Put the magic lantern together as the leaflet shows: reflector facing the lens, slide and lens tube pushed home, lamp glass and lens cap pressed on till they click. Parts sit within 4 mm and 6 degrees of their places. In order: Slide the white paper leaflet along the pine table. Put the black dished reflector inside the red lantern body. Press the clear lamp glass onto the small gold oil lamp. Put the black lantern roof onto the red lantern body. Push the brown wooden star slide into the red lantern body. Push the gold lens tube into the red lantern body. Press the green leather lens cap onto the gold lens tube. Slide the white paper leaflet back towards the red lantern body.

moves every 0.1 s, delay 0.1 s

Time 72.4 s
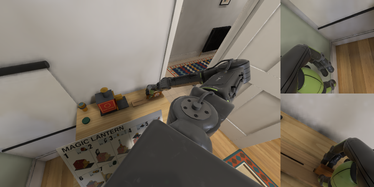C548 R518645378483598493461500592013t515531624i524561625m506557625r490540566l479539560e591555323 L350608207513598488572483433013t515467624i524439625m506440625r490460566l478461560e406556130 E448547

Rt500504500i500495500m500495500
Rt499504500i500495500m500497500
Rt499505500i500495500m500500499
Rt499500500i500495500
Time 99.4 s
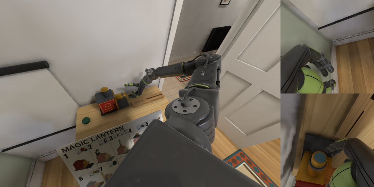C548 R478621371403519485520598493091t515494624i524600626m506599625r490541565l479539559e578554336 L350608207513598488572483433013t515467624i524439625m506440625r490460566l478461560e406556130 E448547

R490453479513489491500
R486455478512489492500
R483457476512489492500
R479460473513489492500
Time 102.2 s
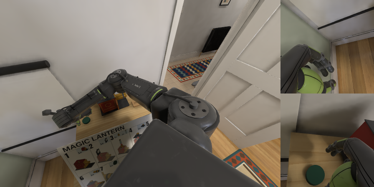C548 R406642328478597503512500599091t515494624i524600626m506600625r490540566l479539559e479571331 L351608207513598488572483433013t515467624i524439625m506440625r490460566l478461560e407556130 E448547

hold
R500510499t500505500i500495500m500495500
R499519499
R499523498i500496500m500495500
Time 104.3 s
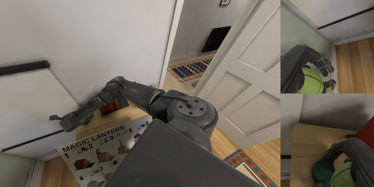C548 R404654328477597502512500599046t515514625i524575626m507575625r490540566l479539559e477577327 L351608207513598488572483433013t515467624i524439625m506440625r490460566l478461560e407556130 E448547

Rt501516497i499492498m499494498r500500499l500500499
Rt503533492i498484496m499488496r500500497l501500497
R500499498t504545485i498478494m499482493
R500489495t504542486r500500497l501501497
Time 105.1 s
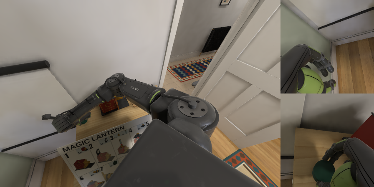C548 R404642322476597502512501599042t514517624i523573625m505573625r490540561l479539554e476572328 L351608207513598488572483433013t515467624i524439625m506440625r490460566l478461560e407556130 E448547

R497462471r500501497l500501498e490482495
R497462471e490483494
R498463470
R498463471r500501498l500501498
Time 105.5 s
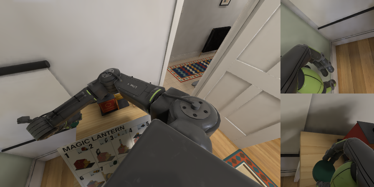C548 R403625309476597502512500599042t514517624i523573625m505573625r490541558l479540552e471564324 L351608207513598488572482433013t515467624i524439625m506440625r490460566l478461560e407556130 E448547

R497464471
R498468474
R498473478r499501499l500501500e494487493
R499480484e496487496
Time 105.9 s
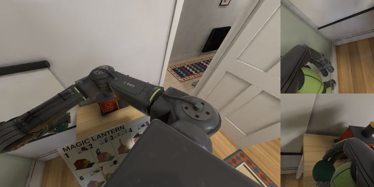C548 R401611299477597502512501599042t514517624i523573625m505573625r490542556l478541551e466558319 L351609207513598488572483433013t515467624i524439625m506440625r490460566l478461560e407556131 E448547

R499486488e498488498 Le491508510
R500494493e500493501
Re502496503
hold
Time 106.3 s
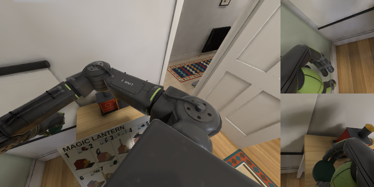C548 R401607296477597502512501599042t514517624i523573625m505573625r490542556l478542551e465553318 L351608207513598488572483433013t515467624i524439625m506440625r490460566l478461560e407556131 E448547

R501500499
B500500499
B500500491
B501500475
B501500458
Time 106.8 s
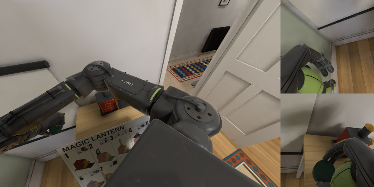C548 R401607296477597502512501599042t514517624i523573625m505573625r490542556l478542551e466553319 L351608207513598488572483433013t515467624i524439625m506440625r490460566l478461560e406556132 E448547

B501500446
B501500438
Rt503542485m501480493r500501500 B501499436
B500499440
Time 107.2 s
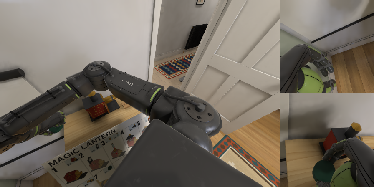C547 R401607298477597503512500599042t514517624i523573625m505573625r490542556l478542551e468553322 L351608209513599489572483433013t515467624i524439625m506440625r490460566l478461560e404557136 E448547

B500499448
B501500460
B501500475
hold
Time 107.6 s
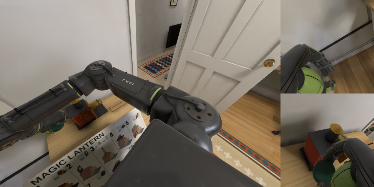C547 R400607301477597502512501599042t512517624i524573625m507574625r490543556l478542551e466554324 L350609212513598488572483433013t515467624i524439625m506440625r490460566l478461560e403558138 E448547

hold
Rt507542485i498477494
hold
hold
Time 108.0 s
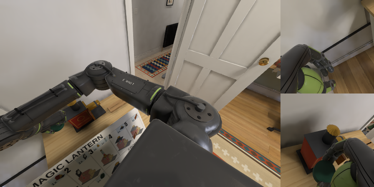C547 R401607300477597502512500599041t513517624i525573625m507574625r490543556l478542551e466554324 L351609211513598489572483433013t515467624i524439625m506440625r490460566l478461560e405558138 E448547

hold
hold
hold
hold
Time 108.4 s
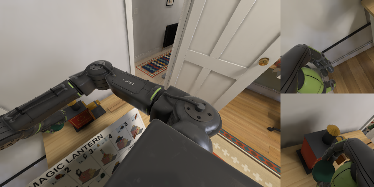C547 R401607301477597502512501599041t513517624i525573625m507574625r490543556l478542551e466554324 L351609211513598488572483433013t515467624i524439625m506440625r490460566l478461560e405558137 E448547

hold
R508499508496501503500t507543485i496477493 L505502512502500499500t500496500i500504500m500504500
R515499517492502505500 L508505525505500497500
R521500525488503507500 L510508538507499495500t500498500i500502500m500501500
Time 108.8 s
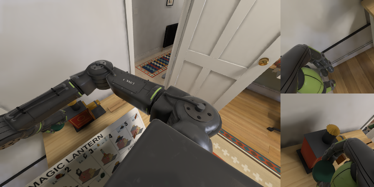C547 R403607303474597499513505599041t514517624i525573625m507574625r490543556l478542551e471555331 L352610215514599491572483432009t515465624i524441625m506442625r490460566l478461560e403559140 E448547

R523500529486503509500 L510509544509499495500t500494498i499501499m500501499l500499499
R524501531485503510500e546508538 L511511546510499495500t499500500i500499500m500499500l500499500
R524502530485503509500 L512511545510499494500t500494498i500502499m500503499r500500499l501500499
R524503530486503509500 L512511545509499494500t501489496i499505498m500506498r500500497l501500497
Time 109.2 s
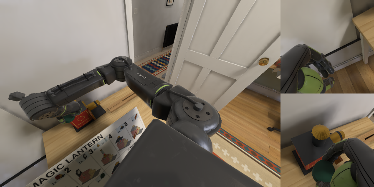C547 R411608314461590481515527595042t514517624i524573625m507573625r490543556l478542551e491559346 L356615234523597504571486431004t515462624i523443625m506443624r490460566l478461559e397566148 E448547

R523505530485503509500 L511511546510499494500t502483493i498509497m499508496
R522506531485503510500 L511511546510499495500i499506498m499506497r500500497
R522507532485504510500t507543485 L512511546510499495500t501494498i500504499m500503499r500500497l501499498
R522508531485503509500 L513511545510500495500t500503501i500499500m501498501l501499498
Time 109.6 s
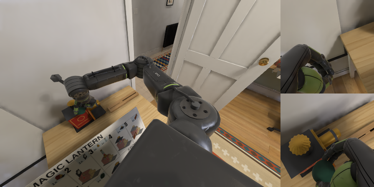C547 R420610327447577464514549586042t515517624i524573625m507573625r490543556l478542551e515565354 L361620255532593518571490430000t515454621i523446624m505447622r490460562l479461556e393574160 E448547

R521509531485503509500e549506506 L512512545509500494500t500505502i500498501m501497502r500500497l500500498e493517530
R520510531485504510500e545505502 L512511545509499494500t500508503i500496502m500496502r500500505l500501505
R520510531485504510500e541505499 L514511545510498495500t500501501i500499501m500500501r500500505l500501504
R519511531486503510500 L515512545510499495500t501494498i500503499m500503499r500499502l500500502
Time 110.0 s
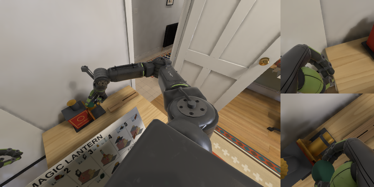C547 R428613340435559452510569571042t517516624i524573625m507573625r490543556l478542551e536567355 L366625276540586531570493429002t515460624i523443625m506444625r490460563l479461557e391581172 E448547

R518514532486503510500 L515513545510499495500t500502500i500501500m500500501r500500502l500500501
R516515531485504509500t503543484m499482493 L516512544510499494500m500498501
R515517531485504509500 L517512543509499494500t499506502r500500502
R512520529486503510500 L517511538508499495500l500500501
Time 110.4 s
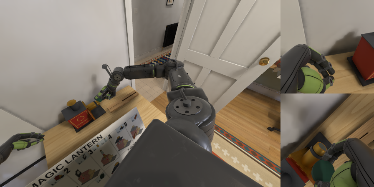C547 R435619353426537444502584554042t517516624i524573625m507573625r490543556l478542551e547570353 L373631296547577544571497429002t515461623i523444625m506444625r490460566l479461559e392591187 E448547

R508522527486504510500 L516509533508499496500
R501525522486504510500 L512507524506499497500
R494527515486503509500 L509504515504499499500
R488525505487503508500t502543485m499481493 L505502507502499500500
